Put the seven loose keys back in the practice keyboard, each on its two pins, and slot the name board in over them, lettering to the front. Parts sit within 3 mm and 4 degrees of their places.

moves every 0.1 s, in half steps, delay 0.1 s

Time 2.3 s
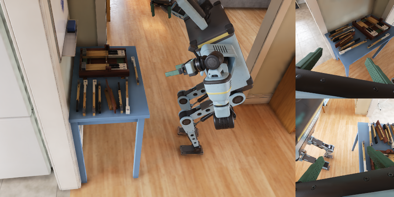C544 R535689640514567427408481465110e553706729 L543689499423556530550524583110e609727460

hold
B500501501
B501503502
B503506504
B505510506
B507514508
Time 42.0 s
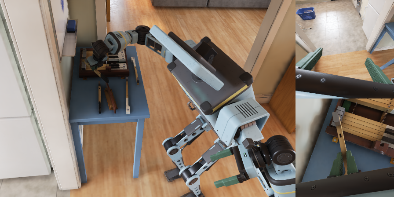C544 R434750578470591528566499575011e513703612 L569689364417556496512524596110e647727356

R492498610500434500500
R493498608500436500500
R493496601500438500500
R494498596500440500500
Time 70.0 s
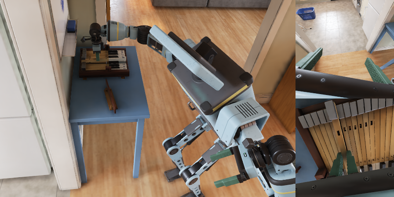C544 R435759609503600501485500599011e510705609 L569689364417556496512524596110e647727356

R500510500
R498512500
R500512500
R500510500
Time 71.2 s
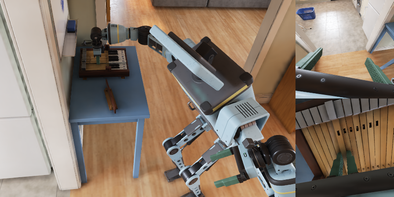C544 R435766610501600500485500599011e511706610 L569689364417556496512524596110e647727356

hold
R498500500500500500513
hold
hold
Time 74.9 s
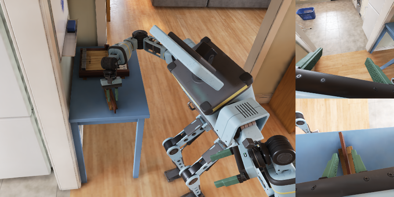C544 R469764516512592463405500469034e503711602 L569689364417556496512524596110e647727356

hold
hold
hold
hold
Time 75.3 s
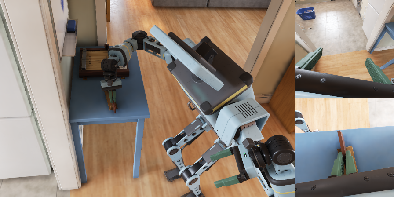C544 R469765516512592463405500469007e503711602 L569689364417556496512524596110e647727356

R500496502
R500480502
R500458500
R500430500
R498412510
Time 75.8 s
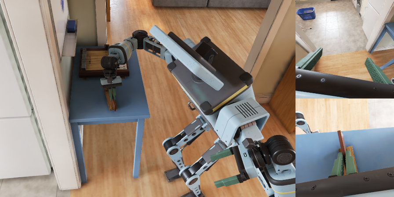C544 R469757516512592462405500470007e503709602 L569689364417556496512524596110e647727356

R493420544500502500500
R486444579500504500500
R479470606500506500500
R476488618502506500500
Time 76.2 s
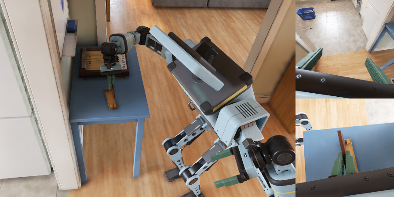C544 R466744531511592462404500472007e510704609 L569689364417556496512524596110e646727356

R474498624502506499500
R474498625500506498500
R474498625500506500500
R476500624502506500500
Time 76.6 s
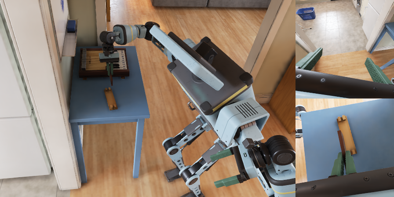C544 R461743558510592461403501477007e522700617 L569689364417556496512524596110e646727356

R476500624502506500500e529494516
R474498625502506500500e520500511
R474498624502506500500e509502504
R475498620502506500500
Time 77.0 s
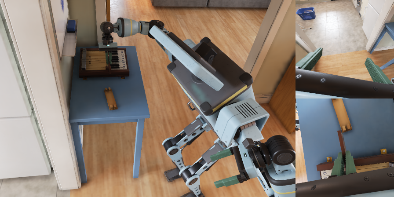C544 R456743585508592461402500481007e527699619 L569688364417556496512524596110e646727356

R479504606502506500500
R481508588502506500500
R488518555
R494526525
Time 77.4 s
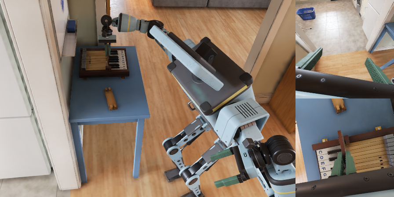C544 R452744604506592461401500485007e525700618 L569689364417556496512524596110e646727356

R496520507
hold
hold
hold
R500500498
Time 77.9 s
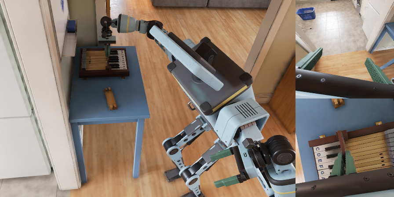C544 R452747605506592462401500484007e525700618 L569689364417556496512524596110e646727356

R500502498
R500504498500502498500
R500504500
R500506500500500500500
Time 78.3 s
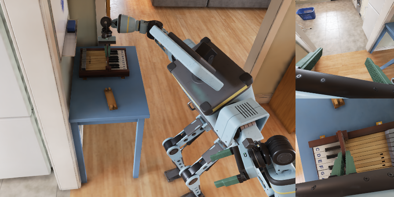C544 R452748604507592462401501485007e525700618 L569689364417556496512524596110e646727356

R500508500
R500508500
R500508500
R500510500
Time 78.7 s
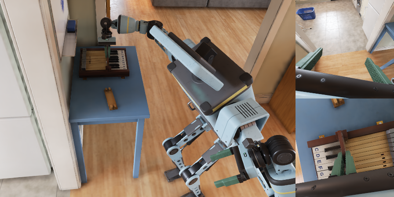C544 R452750604507592462401501485007e525700618 L569689364417556496512524596110e646727356

R500512500
R500512500
R500510500
R500510500
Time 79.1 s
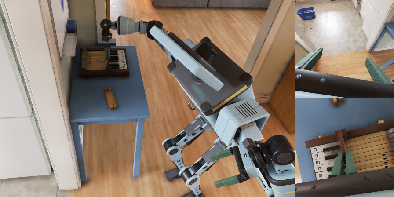C544 R452752604507592462401501485007e525700618 L569689364417556496512524596110e646727356

R500512500
R500512500
R500510500
R500510500
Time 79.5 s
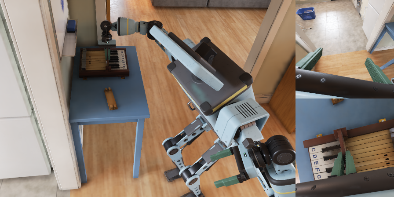C544 R452754604507592462401501485007e525700618 L569689364417556496512524596110e646727356

R500512500
R500510500
hold
R500500500
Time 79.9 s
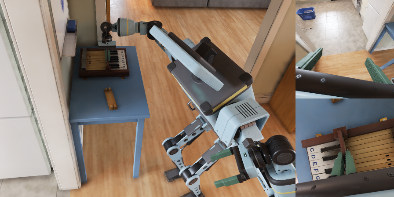C544 R452756604507592462401501485007e525701618 L569689364417556496512524596110e646727356

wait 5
R500500500500500500527
hold
hold
hold
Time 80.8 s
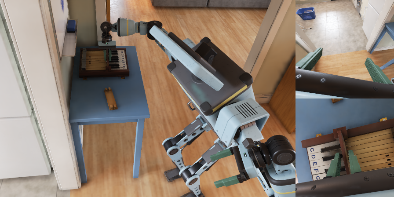C544 R452756604507592462401501485034e525701618 L569689364417556496512524596110e646727356

R500494500
R500478500
R502456500500500500516
R508432502
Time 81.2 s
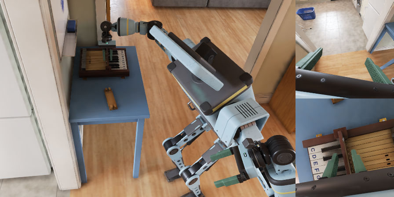C544 R452753604507592462401501485034e525700618 L569689364417556496512524596110e646727356

R520422503
R542432507
R556450508
R549468509
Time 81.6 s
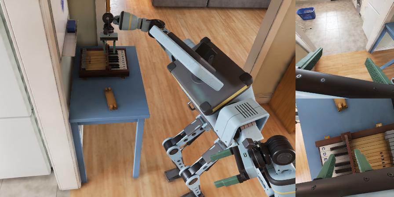C544 R458738605506592462401501485050e532697621 L569689364417556496512524596110e646727356

R536482505
R516492502
R504498501
hold
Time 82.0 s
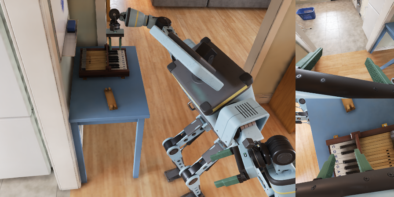C544 R464734606506592462401501485050e537695622 L569689364417556496512524596110e646727356

hold
hold
hold
hold
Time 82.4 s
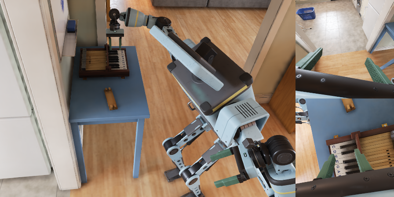C544 R464734606507592462401501485050e537695622 L569689364417556496512524596110e646727356

hold
hold
hold
hold
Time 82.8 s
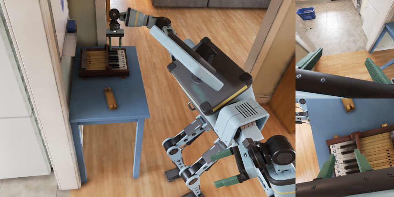C544 R464735606507592462401501485050e537695622 L569689364417556496512524596110e646727356

done
